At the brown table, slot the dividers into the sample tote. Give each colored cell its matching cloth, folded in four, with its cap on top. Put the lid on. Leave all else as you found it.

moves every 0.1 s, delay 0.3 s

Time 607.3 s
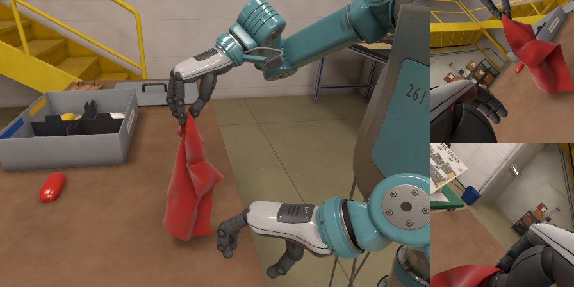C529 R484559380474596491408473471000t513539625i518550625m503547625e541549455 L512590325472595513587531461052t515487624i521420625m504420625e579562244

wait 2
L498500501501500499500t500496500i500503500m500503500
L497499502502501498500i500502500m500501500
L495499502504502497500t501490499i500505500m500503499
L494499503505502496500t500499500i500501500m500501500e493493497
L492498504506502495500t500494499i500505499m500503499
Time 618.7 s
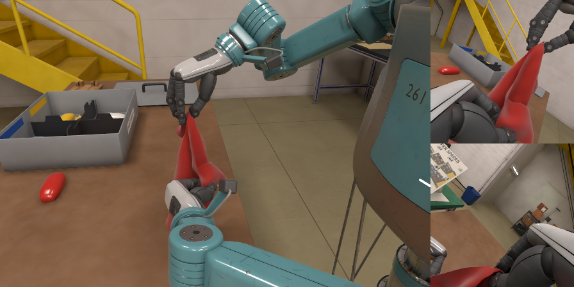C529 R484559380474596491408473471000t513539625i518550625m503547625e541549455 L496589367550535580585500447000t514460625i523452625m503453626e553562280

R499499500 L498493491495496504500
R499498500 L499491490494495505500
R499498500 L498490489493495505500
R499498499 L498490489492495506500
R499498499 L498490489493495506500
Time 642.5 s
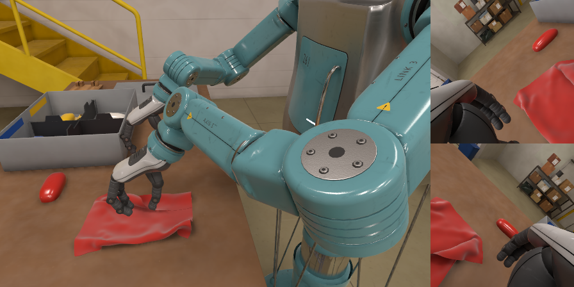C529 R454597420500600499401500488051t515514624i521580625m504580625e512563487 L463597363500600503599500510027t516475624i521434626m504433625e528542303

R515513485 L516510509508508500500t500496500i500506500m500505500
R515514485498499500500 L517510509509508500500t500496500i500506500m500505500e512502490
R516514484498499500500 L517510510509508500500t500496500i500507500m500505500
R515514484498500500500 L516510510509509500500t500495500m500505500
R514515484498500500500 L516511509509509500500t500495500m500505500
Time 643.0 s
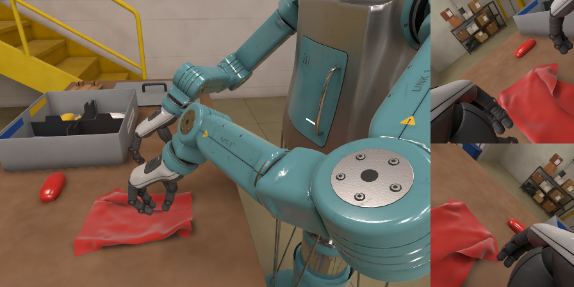C529 R461603413501600497401500487051t515514624i521580625m504580625e514566485 L470602368502599516600499498013t515469624i521443626m504440625e534544298

R512516483498500500500 L515515508509508499500t500495500m500505500
R511516484498500500500 L513518507509508498500t500495500
R509515485498500500500 L510519506508508498500t500495500
R508515487 L508518505507507499500t500497499i500502499m500501499
R506514490499500499500 L506518504505505499500t501493498i499505498m500502499
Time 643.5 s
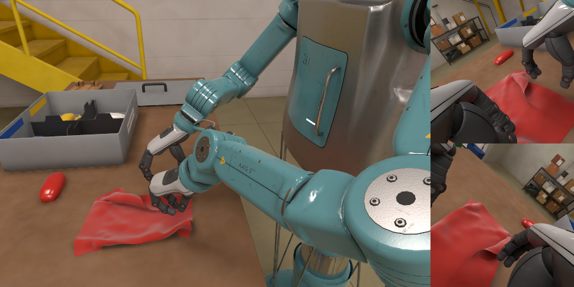C529 R468611404501600494401500486051t515514624i521580625m504580625e519571479 L479607373506595531598500482000t515462624i521449626m504448626e540546294

R503513494 L504518503503503499500t501488495i499509496m500504498
R502512497 L502516501t502482492i498512494m500506497
R501511498 L501514500t502483493
R500508499 L500511500i498515494m500505498
R500506500e499499501 L500509500
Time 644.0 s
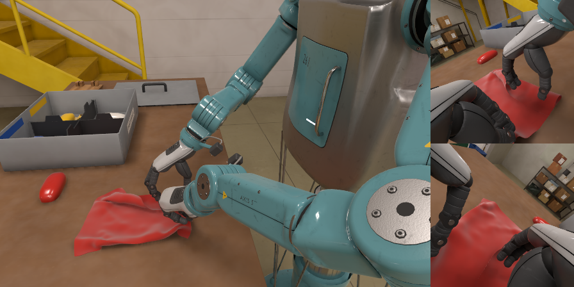C529 R472619398502600492401500486051t515514624i521580625m504580625e522573475 L483617376512591540596500472000t515459624i521450625m504451625e541548295

R500503500
Li495509495
Li495508496
hold
hold
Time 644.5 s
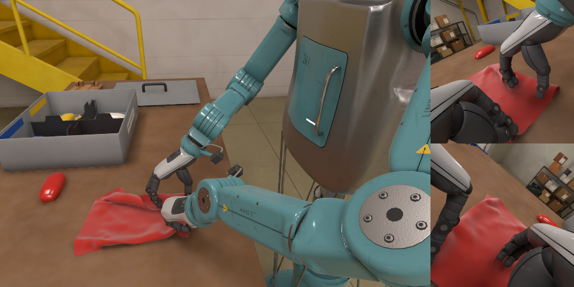C529 R472622398502600491401500486051t515514624i521580625m504580625e522574474 L484622376512591540596500471000t514455623i524456623m504452625e542551296

L500501500m501506497
L500502501
hold
L500501501
L500501501
L500502501
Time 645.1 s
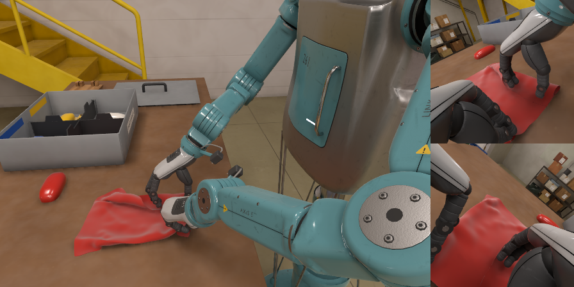C529 R472622398502600491401500486051t515514624i521580625m504580625e522574474 L484623376512591540596500471000t513454623i523455624m504451625e542551297

hold
L501501501
L501501501
L500502501
hold
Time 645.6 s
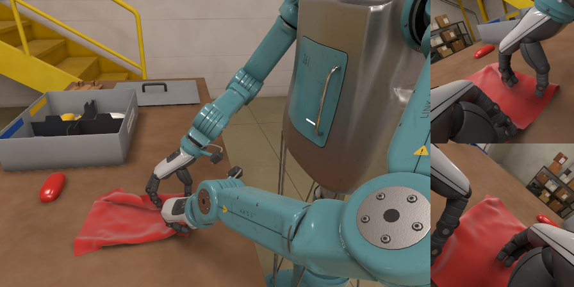C529 R472622398502600491401500486051t515514624i521580625m504580625e522574474 L484623377512591540596500471000t513454623i523455624m504451625e542551297

L500502501
hold
L500501501
L500501500
hold
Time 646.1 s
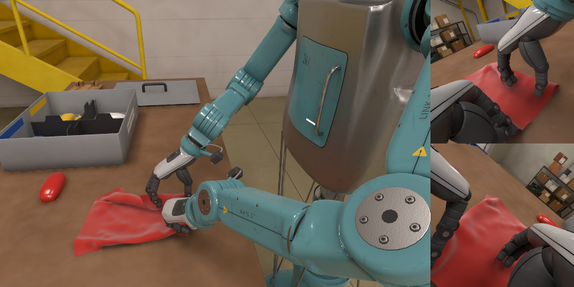C529 R472622398502600491401500486051t515514624i521580625m504580625e522574474 L484624377512591540596500471000t513454623i523455624m504451625e542552297

Lt503492497i497507497m501504498
Lt503497499i498504498m500503499
hold
L500501500t504494498i499506497m500503498
L500502500t504492497m501504498
L500503500t504490497i498506498
Lt504488496i498507497m501505498
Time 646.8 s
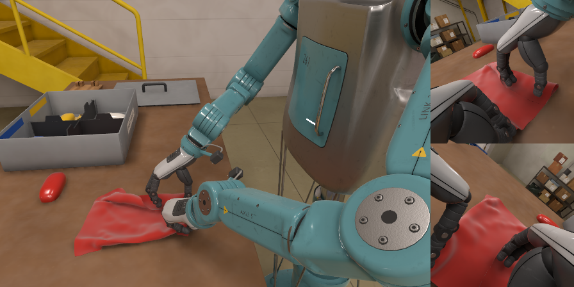C529 R472622398502600491401500486051t515514624i521580625m504580625e522574474 L484624377512591540596500471000t512456623i522456623m503451625e542552298

R500501500 L501502501t505486495i498509496
R500503499502500502500 Lt505485494m501506497
R500505498503500502500
R501506498 Lm500506497
R500505499501500501500
R500504500
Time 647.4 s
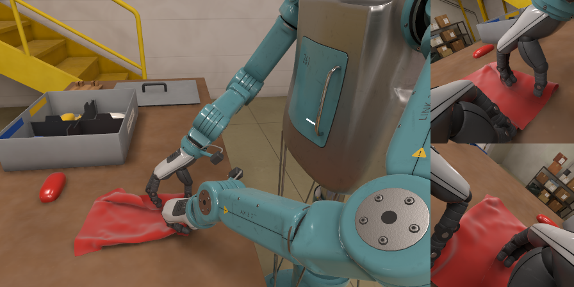C529 R472623398501600492401499486051t515514624i521580625m504580625e522574474 L484624377512591540596500471000t513455623i522456624m504451625e542552298

R500503500 L501503500
R500503500
hold
hold
hold
hold
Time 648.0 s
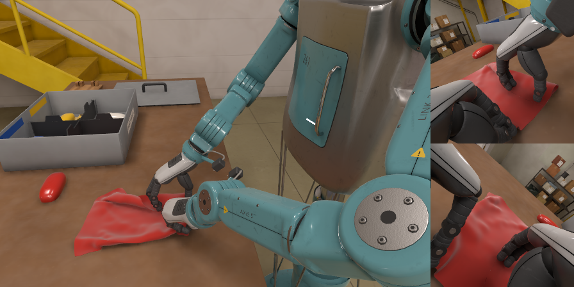C529 R472625397499600495401498486051t515513624i521580625m504580625e523574472 L484624378512591540596500471000t513455623i522456624m503452625e542553298

R500502501 L501504500
R500502502m500501500
R500502503
R499502504t500499501
R499502505t500499501
R499502508
R499503510
R498503511t498500500
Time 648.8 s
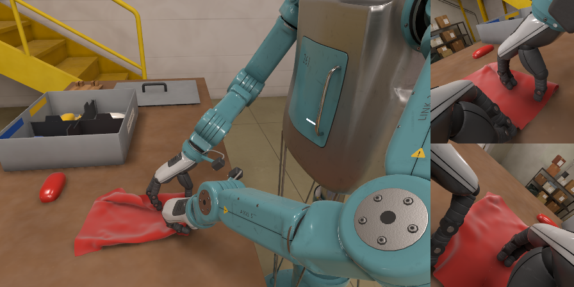C529 R472625398499600494401498486052t516513625i521580625m504581625e523574473 L484624378512591540596500471000t513455623i522456624m504452624e542553298

R498503512
R498503512t497500499
R498503512t496500499
R498503512
R498502512
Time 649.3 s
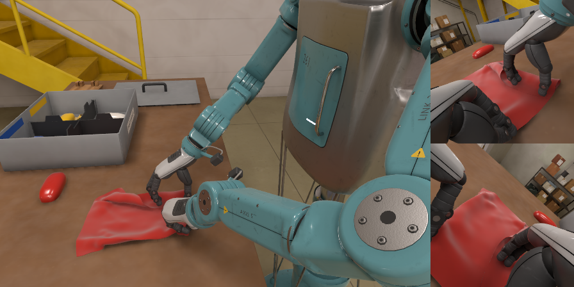C529 R471625403499600494401499486052t517513625i521580625m504581625e523574477 L484624378512591540596500471000t513455623i522456624m504452624e542553298

R498503513t497500500m500499500
R498503512
R499503512
R499503512
R499503512
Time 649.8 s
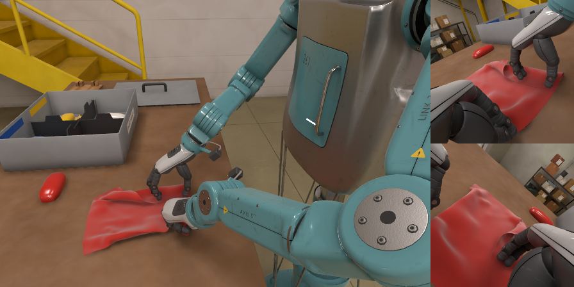C529 R470625408499600494401498486052t515513624i521580625m504580625e524574482 L484624378512591540596500471000t513455623i522456624m504452624e542553298

R498503513
R498503513
R498503513t498500501m500500501
R498503513
R498503513
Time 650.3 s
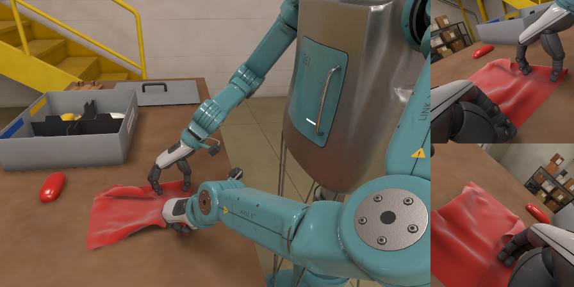C529 R470625414499600494401499486052t515513624i521580625m504580625e525573487 L484624378512591540596500471000t513455623i522456624m504452624e542553298

R498503513t498500500m500501500
R498504513
R498503513
R499503513
R499503512t497500499
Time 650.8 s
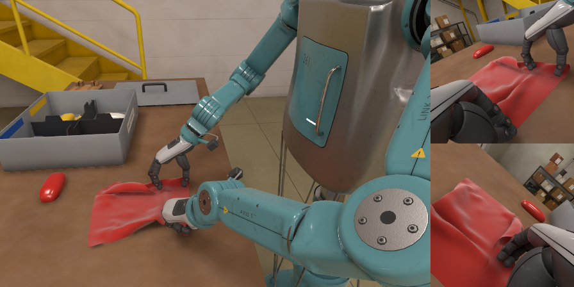C529 R469625419499600494401499486052t515513625i521580625m504580626e526572491 L484624378512591540596500471000t513455623i522456624m504452624e542553298

R498503513
R498503513
R498503513t497500500m499501500
R498503512
R498503512m499501500
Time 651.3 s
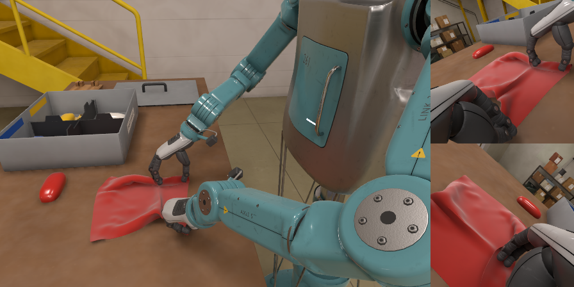C529 R468625425499600494401498486052t515513624i521580625m504580625e527570496 L484624378512591540596500471000t513454623i522456624m504452624e542553298

R498503511
R499503508
hold
hold
hold
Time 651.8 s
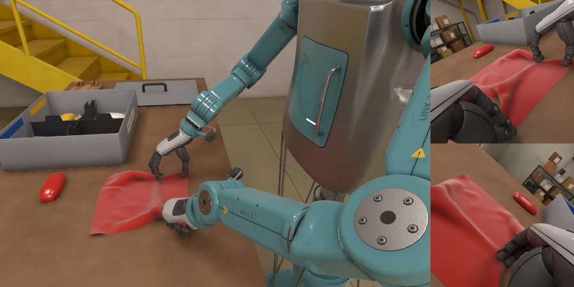C529 R467625430499600494401498486052t515514624i521580625m504581625e528569500 L484624378512591540596500471000t513454623i522456624m504452624e542553298

Rt498499500
hold
hold
hold
hold
Rm501500500
hold
hold
hold
hold
Rm499500500
hold
Rt497498500
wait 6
Rm500501501
hold
hold
hold
hold
hold
Rm500501500
hold
hold
hold
hold
Rm499502500
R500503503
R500502505
R499502507t497499500m500501500
R499503508m500499500
R499503508m501499500 L501503499
R499502510
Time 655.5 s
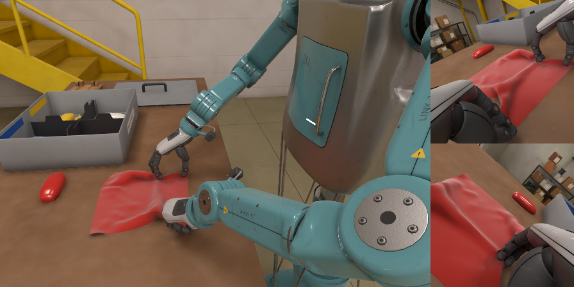C529 R467625431499600494401499486053t515513624i521580625m503581625e528568501 L484624378512591540596500471000t513454623i522456624m504452624e542553298

R498503511 L501504500
R498503510
R499502510t498500500
R499503510t498501500
R499503509i501501500 Lt503495498i498500499m501501499
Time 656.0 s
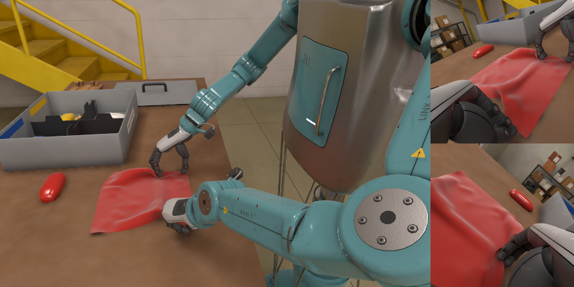C529 R467625435499600494401498486053t514512624i521580625m504581625e529567504 L484624378512591540596500471000t513454623i522456624m504452624e542553298

R499502509
R499502507t499501500 Lt503493498i498502499
Lt504487495i498508496m501504498
Ri499500500
Lm500505498
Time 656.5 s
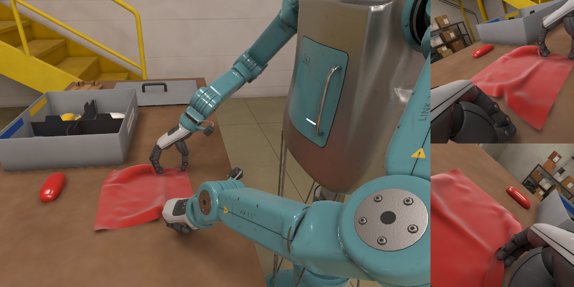C529 R466625439499600494401499486053t514513624i522580625m504581625e529565507 L484625378512591540596500471000t513455622i522453624m504451624e542553298

Rt500501500 Lm500505498
L500503500
L500501499t505489495i500507497m501504498
R499499501 L500497498t504502500i501495501m500494501
R499496501t500501500 L500492497t503522503i501478503m499481502
R499492501 L499486496t504529503i501467502m499469502
R499488501t501500500 L497481495499499500500t503529502i500476501m501477500
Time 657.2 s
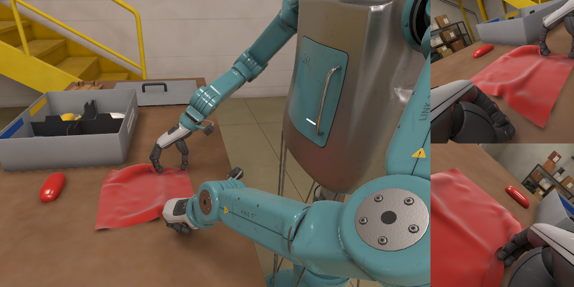C529 R466625439499600494401499486053t514513624i521581625m504581625e530565507 L484624378512591540596500471000t512454622i520453624m504450625e542553298

R498484501 L494480493497496500500i500486499
R496482501 L490480493494494501500
R495483501501500500500 L487481492493492501500
R493483500 L486482493492491501500
R492483499501500499500 L486483493492491501500
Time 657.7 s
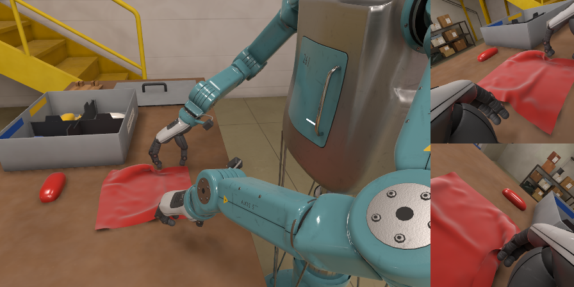C529 R466620440499600495401498486052t515514624i521581625m504581625e529564509 L483617375511592538596499474047t515484625i522423626m504421626e542549295

R491483498502500499500 L485483493492491501500
R491484497 L485483493492491501500
R491484498501500500500 L485483493492491501500e486492506
R490484498501500500500 L485484494492492501500
R490484498502500500500 L485486495491492500500
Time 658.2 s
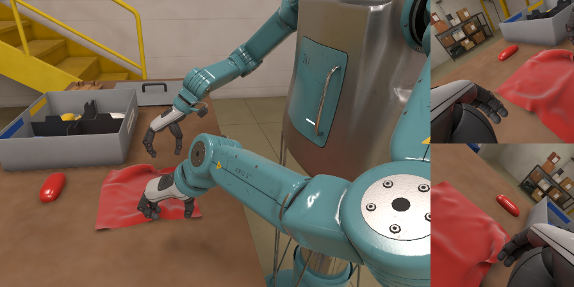C529 R462611440500600497401499486052t515514624i521581625m504581625e525561508 L475608371504596527599499489051t515486625i522420626m505420626e539548296

R490484497 L485489496491492500500
R490485496501500500500 L486491497491493500500
R491488496 L488494499492494499500
R493490497e491494497 L489496500493495499500
R495493497 L492498500495496500500
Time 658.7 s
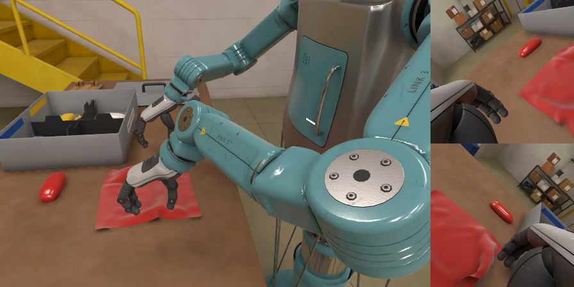C529 R457603439500600499401500486052t515514624i521581625m504581625e520559506 L467600367500599512600499505051t515486625i522420626m505420626e531544301

R496495498 L495498500496498500500
L498499500498499500500
hold
hold
hold
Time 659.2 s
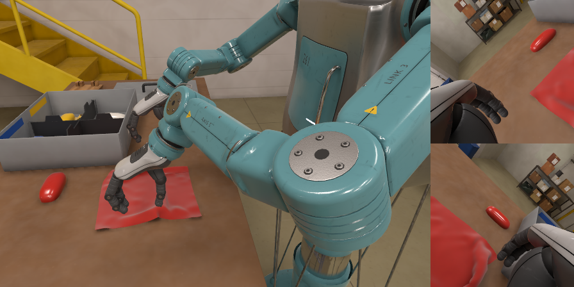C529 R454598437500600500401500486052t515514624i521581625m504581625e516557504 L462598367500600501599500513051t515486625i522420626m505420626e526544307

R500502499 L500501502
R499504498500499500500 L500503504
R499506497500498500500 L499505507
R499507497500497500500 L499507510501500500500
R499510496499497499500 L499509513
R499512494499496499500 L499510515501501500500
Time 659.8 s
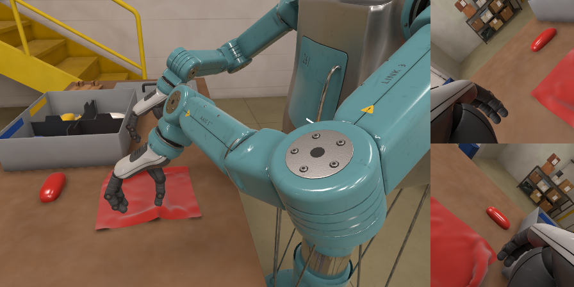C529 R453598437500600500401500486052t515514624i521581625m504581625e516557503 L462598367500600501599500513051t515486625i522420626m505420626e525544307

R498514492499496500500 L498512517501501500500
R498516491499495500500 L498514519
R498518491498495499500 L498516523501500500500
R497519491498494499500 L498516525502501501500e494507520
R497520491498494500500 L498518526
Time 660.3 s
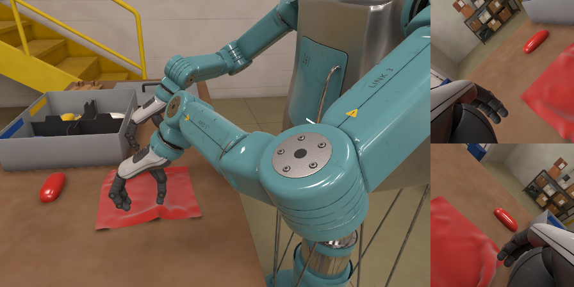C529 R453604434501600499402500480052t515514624i521581625m504581625e516558502 L461603374501600502599499513051t515486625i522420626m505420626e524547313

R498521491499495500500 L497518524502501500500
R499520494499497500500 L499518520
R499518497499498500500 L499517514
R500516499 L499518508
R500514500 L500518504
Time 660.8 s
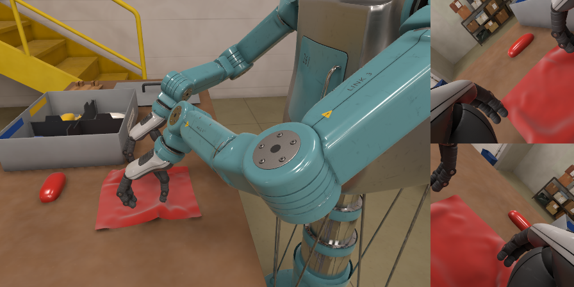C529 R451614429502600496405501470052t515514624i521581625m504581625e516561498 L460612387501600504599499511051t515486625i522420626m505420626e521552324

R500512500 L500516500
R500510500 L500514500
R500508500 L500510500
R500505500 L500507500
L500504500
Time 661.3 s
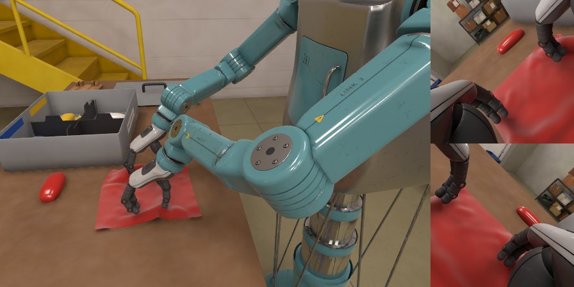C529 R451622428502600495405501468052t515514624i521581625m504581625e517564496 L460621391501600505599499511051t515486625i522420626m505420626e522556330

R500501500
hold
hold
hold
hold
R500501500 L500501500
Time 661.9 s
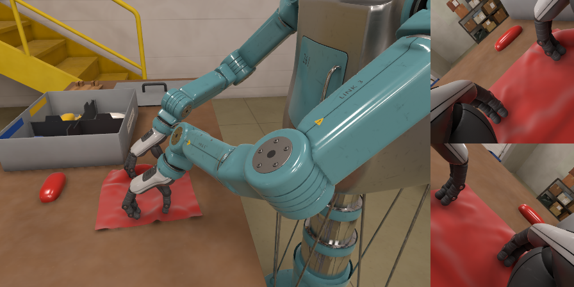C529 R451625428502600495405501468052t515514624i521581625m504581625e518564495 L460625391501600505599499511051t515486625i522420626m505420626e523557331

R500503500 L500502500
R500503500 L500502500
R501503500
R501504500 L500502500
Lm499499500
hold
L501502500
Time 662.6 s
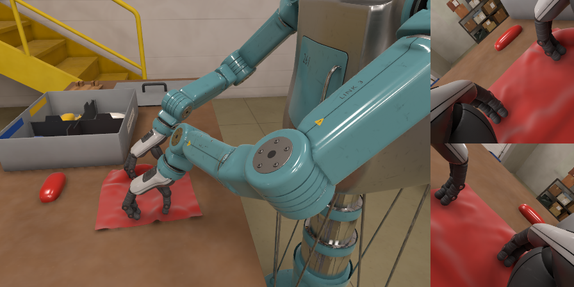C529 R451625428502600495405500468052t515514624i521581625m504580625e518565495 L460625391501600505599499511051t515486625i522420626m505420625e523558331

R501504500m499500501
L500503499
hold
Rm500501501
hold
Rt500499500 Lm500499501
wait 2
Rm501502502 L500502500500500500500
R501503501500500500500 L501502500500500501500
hold
R501504500t500501500 L500503499
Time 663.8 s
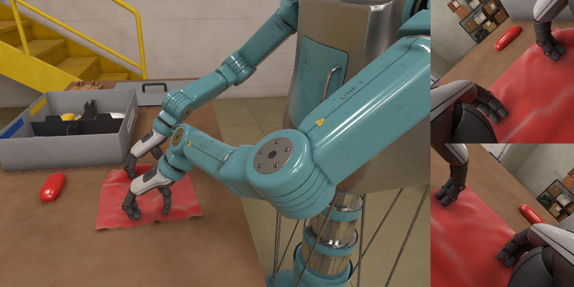C529 R451625428501600495405500468052t515513624i521581625m504580625e518565495 L460625391500600505599499511051t515486625i522420626m504420625e523558331

hold
Lm501499501
hold
Rm500503500 L500503500500500500500t499501500
L500503500m500498501
hold
Rt500503500i500497500m500498500 Lt500497500i499503500m500502500
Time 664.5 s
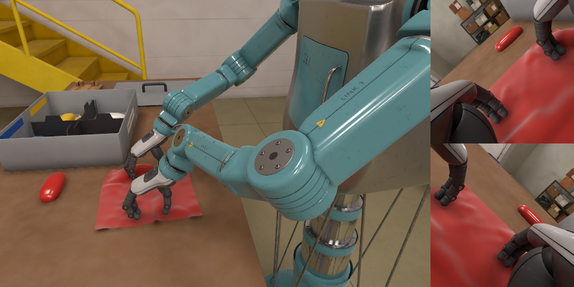C529 R451625428500600495405498468052t515513624i521581625m504580626e519565495 L460625391498600505599501511051t516486625i522420626m505420625e523558331

Rt500505500i500495500m500495500 Lt500495500i499505500m500505500
Li500505500
Rt501505500i500495500m500495500 L500502499t500495500i500506500m500505500
R501503501i500495500m500495500 Lt500495500i500506500m500505500
Rt500504500i500495500m500495500 Li500506500m500505500
Rt500504500i500495500m500496500 Lt500495500i500506500m500505500
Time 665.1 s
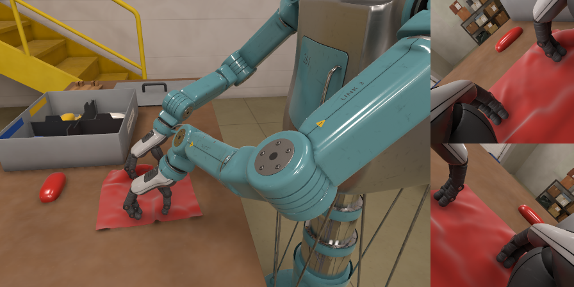C529 R451625428501600495405499468046t515516624i521577625m504577625e518565495 L460625391498600505599501511046t515484625i521424626m504423625e524558331

Rt500505500i500495500m500496500 Lt500495500i500506500m500505500
Ri500495500m500496500 Lt500495500i500506500m500505500
R500504501t500505500i500495500m500496500 Lt500495500i500506500m500505500
Rt500505500i500495500m500496500 Lt500494500i500507500m500505500
Rt500506500i500495500m500496500 Lt500494500i500507500m500505500
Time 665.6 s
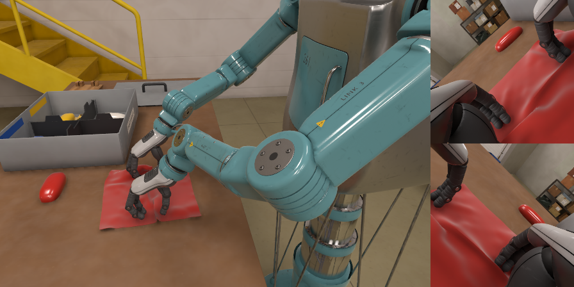C529 R451625428501600495405500468035t515520625i521569625m504571625e518565495 L460625391499600505599501511032t515480625i521434626m505431625e524558331

Rt500506500i500495500m500496500 Lt500493500i500507500m500505500
R499503501t500507500i500495500m500496501 Lt500493500i500507500m500505500
Rt500507500i500495500m500496501 Lt500493499i500507499m500505500
R499504501t500507500i500495500m500495500 Lt500493499i500508498m500505500
Rt500507500i500494500m500495500 Lt500493500m500505500
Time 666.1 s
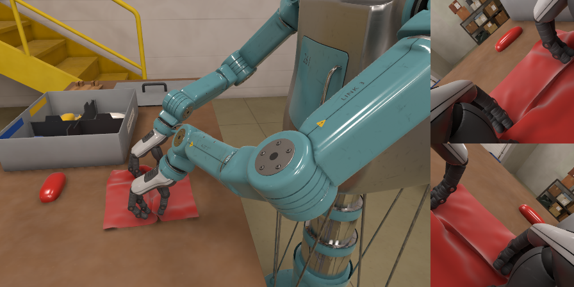C529 R451625428501600495405500468024t515524625i521561625m504564625e518565495 L460625391499600505599501511017t515473625i521444626m505438625e524558331

R501504501t500507500i500494500m500495500 Lt500495500m500505500
Rt500508499i500494499m500495500 Lt500494500m500505500
R500504501t500508499i500494499m500495500 L500503500t500492499m500505500
Rt500508499i500495499m500495500 Lt500497499m500505500
R500503501t500503500m500494500 Lt500495498m500501499
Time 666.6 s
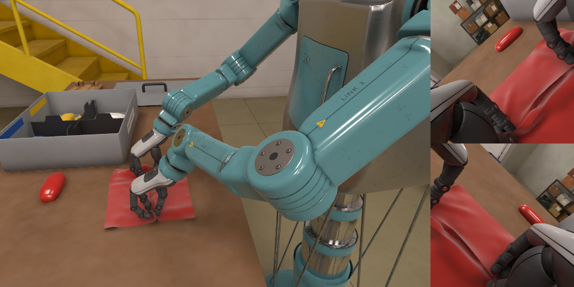C529 R451625428501600495405499468008t515532625i521554626m504557626e518565495 L460625391498600505599501511003t515466625i521451625m505446626e524558331

Rt500502499m500494499 Lt501488496i499507497m500502498
Rt500504498i500499499m500496499 L500503499t502481494i498511495m500504497
Rt501513496i500495498m500498498 Lt502477492i498514494m500506497
Rt501520494i499490496m500497497
Rt502523492i498487495m500495497
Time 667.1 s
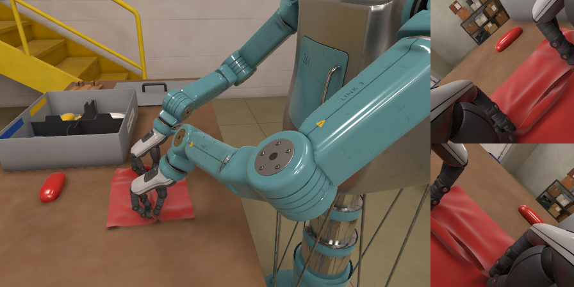C529 R451625428501600495405499468000t515535626i521549625m504550626e518565495 L460625391498600505599501511000t515464625i521451625m505450625e524558331

Ri498486494
R501502501 L500501499
R500501502 L500500499
R500500501 L500499499
R500497501 L500497499
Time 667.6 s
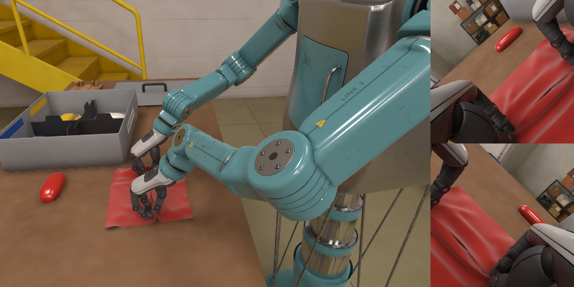C529 R451625428501600495405499468000t514539625i519548625m504550625e518565495 L460625391498600505599501511000t514463625i519450626m504451624e524558331

R500495500 L500495499
R499493500 L499493500
R499491500 L499492500
R500490500 L500491500
R500489500 L500489500
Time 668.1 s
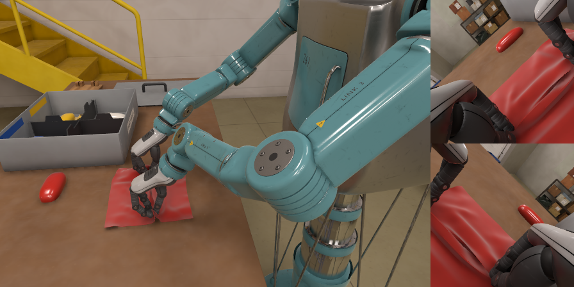C529 R451624428501600495405500468000t513542624i520548625m504548624e518565496 L460624391499600505599501511000t514463625i519450626m504451624e523558330

R500488499 L500488500
R500488500 L500488500
R500489500i500490495 L500489500
R500490500 L500490500
R500492500 L500491500
